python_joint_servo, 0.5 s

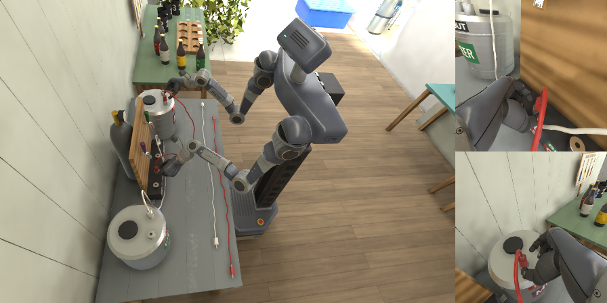R joints 13 20 1 110 -6 -76 60, 560 -318 1045, 59 29 -75, 47 -88 3, 22, tips 15 21 124, 15 73 126, 7 44 72, -9 40 65, -21 39 58. L joints -3 26 -45 66 -36 -68 134, 604 50 847, 61 -27 -74, -44 -90 -3, 18, tips 18 -24 124, 15 -72 125, 6 -43 67, -10 -41 59, -22 -40 54. Torso joints 648. Base. Camera 458 699 1913, -17 -57 -80, -98 12 13
right.servo_j([0.230, 0.347, 0.021, 1.928, -0.109, -1.327, 1.041])
right.gripper.move(0.022)
right.move_thumb(0.015, 0.021, 0.124)
right.move_index(0.015, 0.073, 0.126)
right.move_middle(0.007, 0.044, 0.072)
right.move_ring(-0.009, 0.040, 0.065)
right.move_little(-0.021, 0.039, 0.058)
left.servo_j([-0.044, 0.453, -0.780, 1.160, -0.625, -1.185, 2.340])
left.gripper.move(0.018)
left.move_thumb(0.018, -0.024, 0.124)
left.move_index(0.015, -0.072, 0.125)
left.move_middle(0.006, -0.043, 0.067)
left.move_ring(-0.010, -0.041, 0.059)
left.move_little(-0.022, -0.040, 0.054)
torso.move(0.648)
base.move(0.000, 0.000, 0.000)

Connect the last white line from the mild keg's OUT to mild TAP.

right.servo_j([0.383, 0.229, 0.067, 2.036, 0.016, -1.364, 0.620])
right.gripper.move(0.020)
right.move_thumb(0.014, 0.023, 0.124)
right.move_index(0.015, 0.071, 0.125)
right.move_middle(0.007, 0.044, 0.074)
right.move_ring(-0.010, 0.040, 0.066)
right.move_little(-0.021, 0.039, 0.059)
left.servo_j([0.224, 0.146, -0.786, 1.532, -0.706, -1.173, 1.828])
left.gripper.move(0.019)
left.move_thumb(0.015, -0.023, 0.125)
left.move_index(0.015, -0.071, 0.125)
left.move_middle(0.006, -0.044, 0.074)
left.move_ring(-0.010, -0.041, 0.064)
left.move_little(-0.021, -0.040, 0.058)
